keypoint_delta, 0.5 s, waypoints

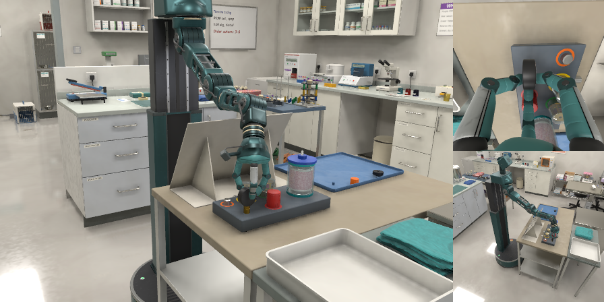R 77 408 1066, -1 100 0, -2 0 100, 17, tips 0 -16 151, 16 9 151, -14 8 150. Base. Camera 508, 0 26 97, 100 -1 0

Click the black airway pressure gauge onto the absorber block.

R501500499500500495499500507t500496500i504502500m497502500 B500500500
